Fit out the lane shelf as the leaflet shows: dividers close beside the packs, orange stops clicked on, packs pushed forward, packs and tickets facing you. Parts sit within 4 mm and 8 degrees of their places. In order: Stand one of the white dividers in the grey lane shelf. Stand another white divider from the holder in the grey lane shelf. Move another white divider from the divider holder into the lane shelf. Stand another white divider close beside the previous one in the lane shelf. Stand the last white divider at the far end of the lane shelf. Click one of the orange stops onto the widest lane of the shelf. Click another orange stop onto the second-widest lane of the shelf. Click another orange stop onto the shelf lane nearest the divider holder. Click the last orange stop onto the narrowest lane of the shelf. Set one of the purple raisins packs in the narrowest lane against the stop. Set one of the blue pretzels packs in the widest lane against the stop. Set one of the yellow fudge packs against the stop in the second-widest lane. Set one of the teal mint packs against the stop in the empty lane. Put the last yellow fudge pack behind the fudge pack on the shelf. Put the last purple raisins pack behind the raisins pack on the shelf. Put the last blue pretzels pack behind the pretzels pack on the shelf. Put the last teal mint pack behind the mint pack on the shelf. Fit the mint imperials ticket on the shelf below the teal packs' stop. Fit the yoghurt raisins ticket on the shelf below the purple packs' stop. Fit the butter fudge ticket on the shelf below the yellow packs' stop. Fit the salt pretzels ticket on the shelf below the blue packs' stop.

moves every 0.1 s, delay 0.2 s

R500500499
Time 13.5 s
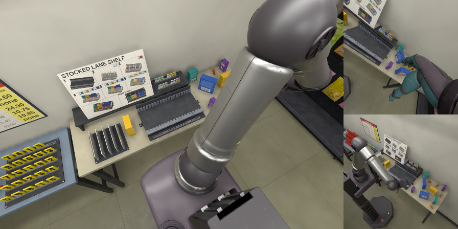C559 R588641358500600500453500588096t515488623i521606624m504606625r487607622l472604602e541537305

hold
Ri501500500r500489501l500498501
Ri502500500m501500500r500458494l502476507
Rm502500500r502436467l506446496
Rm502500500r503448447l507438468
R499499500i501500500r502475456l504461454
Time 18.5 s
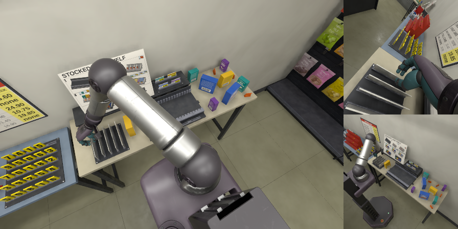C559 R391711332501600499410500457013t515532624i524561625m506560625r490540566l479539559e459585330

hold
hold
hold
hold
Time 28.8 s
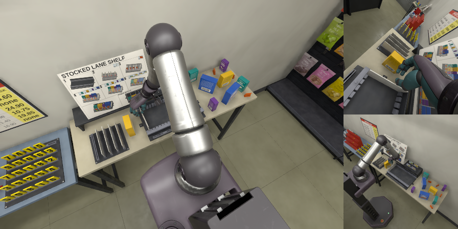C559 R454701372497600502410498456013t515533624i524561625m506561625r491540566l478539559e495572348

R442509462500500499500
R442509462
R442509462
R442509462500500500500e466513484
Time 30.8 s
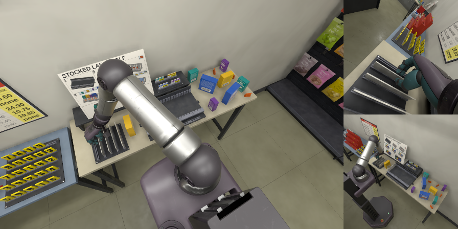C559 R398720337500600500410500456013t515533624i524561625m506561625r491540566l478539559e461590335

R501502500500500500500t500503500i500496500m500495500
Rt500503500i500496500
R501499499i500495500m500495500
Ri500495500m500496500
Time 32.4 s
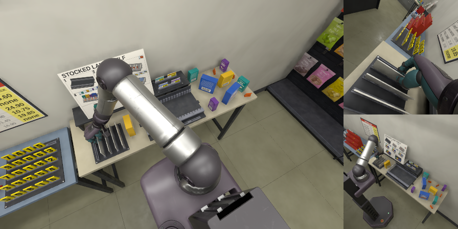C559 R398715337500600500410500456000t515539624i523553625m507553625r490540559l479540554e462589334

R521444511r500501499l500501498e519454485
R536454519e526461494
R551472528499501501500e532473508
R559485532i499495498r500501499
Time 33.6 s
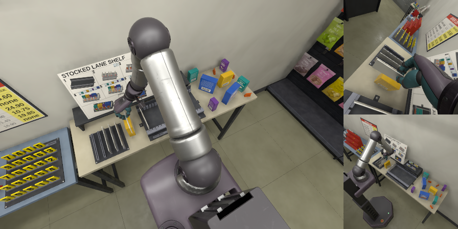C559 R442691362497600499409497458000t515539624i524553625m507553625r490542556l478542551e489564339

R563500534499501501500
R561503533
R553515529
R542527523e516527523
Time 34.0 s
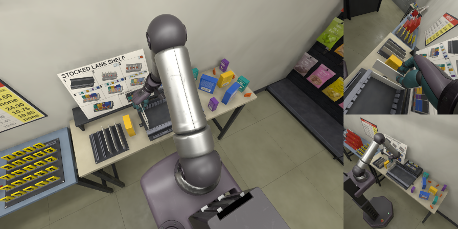C559 R463691374496600499409496458000t515539624i524553625m507553625r490542556l478542551e499565344

R526533513500500500500e508529521
R513529506
R504518501
hold
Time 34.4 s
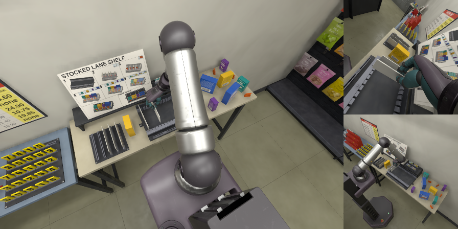C559 R477700381496600498409495459000t515539624i524553625m507553625r490542556l478542551e505573352

hold
hold
R499507500502499500500
R498515500503497500500
R498517500
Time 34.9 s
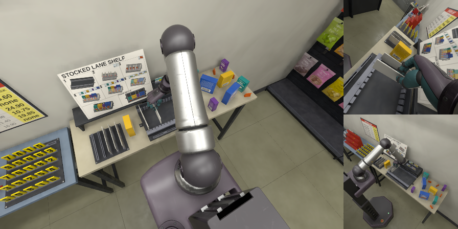C559 R477703382496600498409495459000t515539624i524553625m507553625r490542556l478542551e506577354

R499514500
R500510501
R500509501
R500509502500501501500
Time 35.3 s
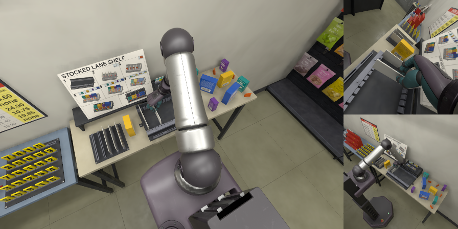C559 R477708382496600500410497456000t515539624i524553625m507553625r490542556l478542551e506580356

R499510502
R500509502500500500500
R501509501500498500500
R501509500499499499500
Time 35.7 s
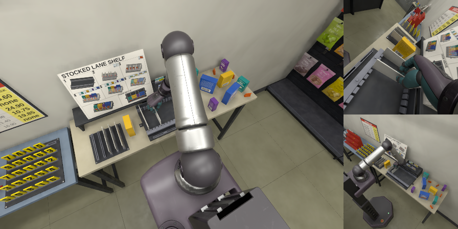C559 R476712383495600500410496457000t515539624i524553625m507553625r490542556l478542551e506584357

R501510500498500499500
R500509499
R500507499t501511496i499496499m499494497r499501500
hold
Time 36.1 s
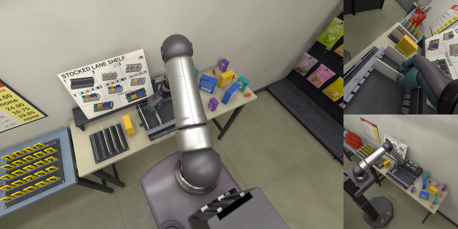C559 R476715384496600499410496456000t515539624i524553625m507553625r490542556l478542551e506587359

hold
hold
Rt501505498i500498499m499497498
R501500499t500499500i500500499m500499500
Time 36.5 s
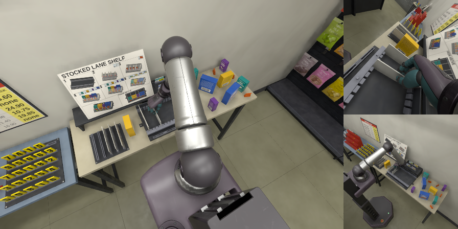C559 R476717384497600498410496456000t515540624i524553625m507553625r489543556l478542551e505589359

R501499499t500498500i500502500m500502500
Rt500496500i500504500m501504500
Rt500496500i500505500m500505500
Ri500505500m500505500
Rm500504500r500500503l500499501
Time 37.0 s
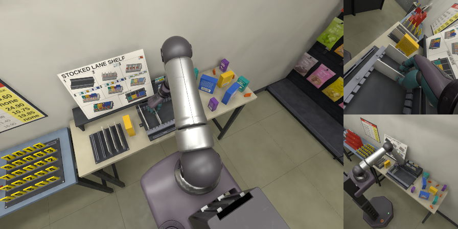C559 R476717383497600498410496456005t515536624i524556625m507556625r489543556l478542551e506588359

Rr500498506l501498505
Rr500499504l500498504
R500497499t500499500r500498505l501499506e495500499
R500489499r500499505
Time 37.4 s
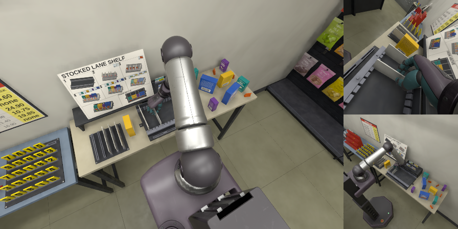C559 R476717383497600498410496456012t515534624i524560625m507561625r490542560l478540553e506588359

R500479499r501498503l501500504
R499465498r500500502
R496456495r500500501
R482458487t500500501
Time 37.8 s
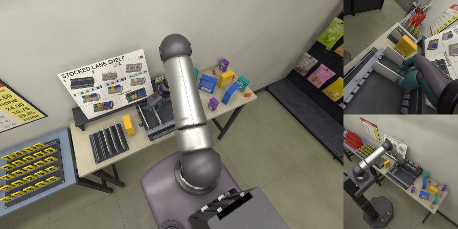C559 R476712383497600498410496456012t515533624i524560625m507561625r490540565l479539559e505586358

R466468478e481471479
R453483470500500499500
R446494467
R445500466
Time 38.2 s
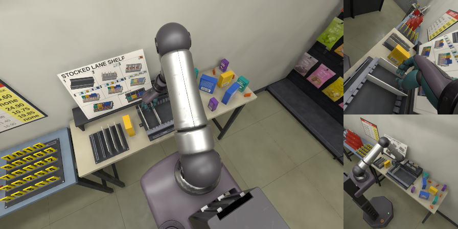C559 R469699379497600499410496456013t515533624i524560625m507561625r490540566l479539559e502574352

R445502465
R445502465501500500500e471499486
R445502465501500499500
R445503465
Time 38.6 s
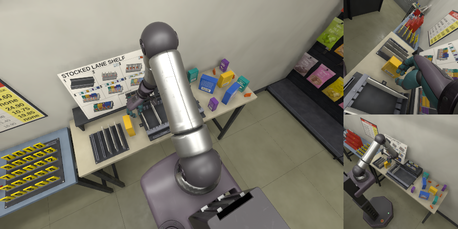C559 R450699367498600499410497456013t515533625i524560625m507561625r490540566l479539559e494571347

R445502465
R445503465e470505485
R445502466501500500500
R445504465
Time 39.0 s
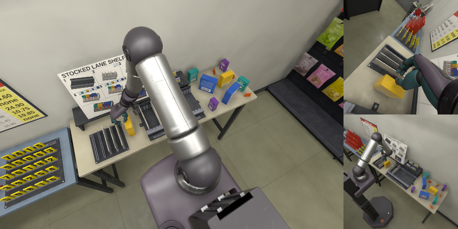C559 R431700356499600499410499456013t515533625i524560625m507561625r490540566l479539559e484571342

R448508466
R459520473500500500500
R472530482e476529499
R486533491
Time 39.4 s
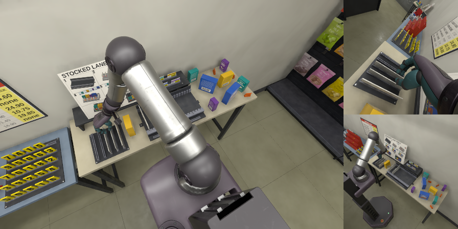C559 R412702344500600500410500456013t515533625i524560625m507561625r490540566l479539559e473573336

R495527496
R500516499
hold
hold
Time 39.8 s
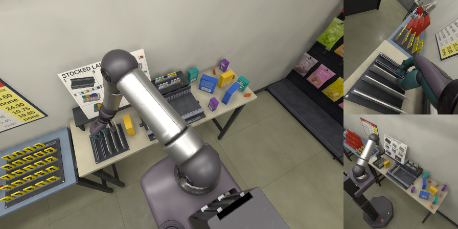C559 R406713341500600500410500456013t515533625i524560625m507561625r490540566l479539559e466583336

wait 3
R502499500
hold
R502499500
hold
hold
R502507500
R502515500
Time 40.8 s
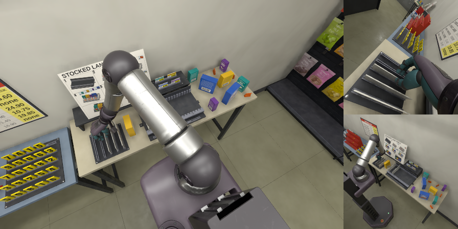C559 R406714341500600500410500456013t515533625i524560625m507561625r490540566l479539559e466585337

R502520500
R501519499t500506499i500496500m499496500
R501513499501500500500t500506499
R501507499t500505500i500495500m500496500
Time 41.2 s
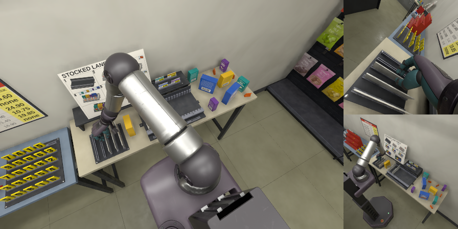C559 R406718341500600500410500456013t515533625i524560625m507561625r490540566l479539559e466588339

Rt500503500i500495500m500496500
Rt500503500i500495500m500496500
Rt500501500i500498500m500496500
Rm501500500
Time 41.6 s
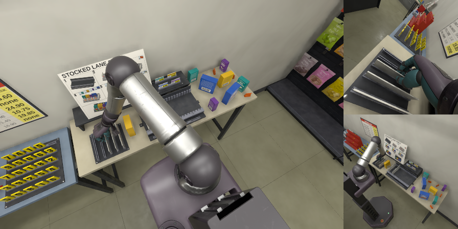C559 R406722341500600501410500456002t515539624i524555625m506556625r490540566l479539559e466591340

Rt500505498i499497499m500499499
Rt501511496i498494498m499497498r500500497l500500498
Rt501513495i498493497m499494497
Rr500500497l501500497
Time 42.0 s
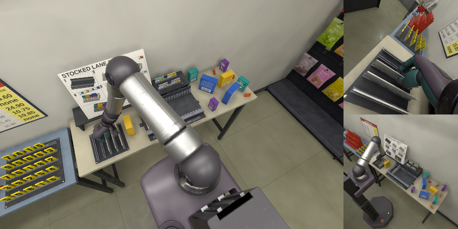C559 R406722341500600501410500456001t515539624i524554626m507555625r490540566l479539559e466591340

Rr500500497
R502498499l501501498
R502491499r500500497l500500498
R501482499
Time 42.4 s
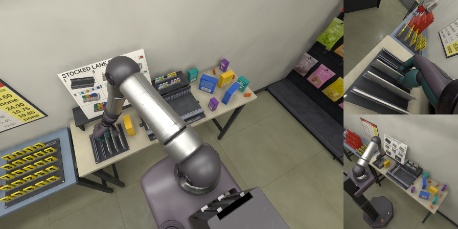C559 R406722341500600501410500456000t515540624i524554625m506554625r490540562l479540556e466591340

R501472500r500501497l500500498
R501464500e501472486
R502454500e503463481
R505445501t501511496r500501498l500501498e507457477
